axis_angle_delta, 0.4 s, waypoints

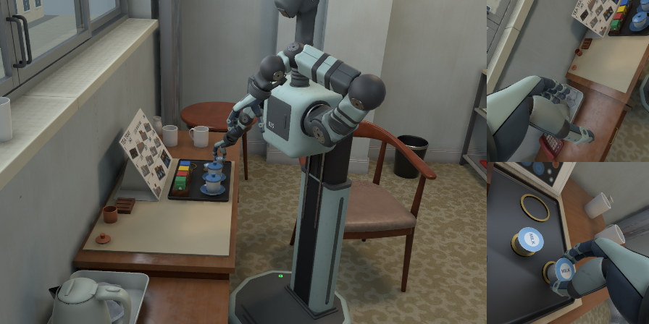R 31 -619 676, -1 0 -100, 27 -96 -1, 32, tips 12 17 105, 20 61 106, 6 61 106, -8 35 50. L 332 156 1156, -12 13 -98, -64 75 18, 70, tips 13 2 105, 17 -81 105, 3 -81 105, -11 -81 102. Base. Camera 1013 1326 1678, -45 -79 -42, -88 48 4

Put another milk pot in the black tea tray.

right position: 0.0 -0.4 -0.1; rotation: 0.02 -0.93 0.37 0.3; gripper: 1.8; thumb: 0.0 0.6 -0.1; index: -0.1 -0.3 -0.1; middle: 0.0 -0.4 -0.1; ring: 0.0 0.0 0.1
left position: 0.1 0.1 0.0; rotation: -0.80 0.41 0.44 0.2; gripper: 7.1; thumb: 0.0 0.1 0.0; index: 0.0 0.0 0.0; middle: 0.0 0.0 0.0; ring: 0.0 0.0 0.0
base: 0.0 0.0 0.0
